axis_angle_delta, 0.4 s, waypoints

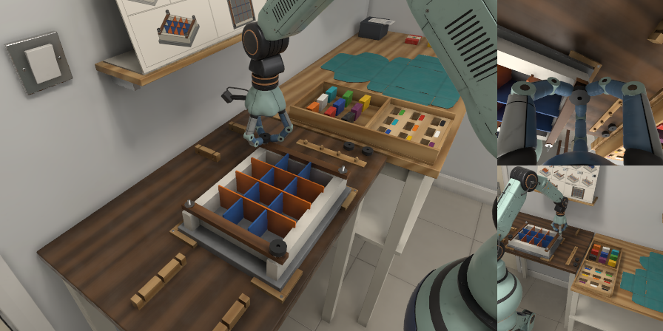R 494 -170 79, -1 -1 -100, -12 -99 1, 22, tips 0 -20 130, 16 9 131, -16 10 131. Base. Camera 115 436 554, 46 -65 -61, -82 -57 -2

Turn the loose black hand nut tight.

position: -0.1 0.0 0.1; rotation: -0.01 -0.02 -1.00 54.5; gripper: 0.7; thumb: 0.0 1.4 -0.9; index: -2.5 -0.9 -1.9; middle: 2.2 -1.5 -1.9
base: 0.0 0.0 0.0
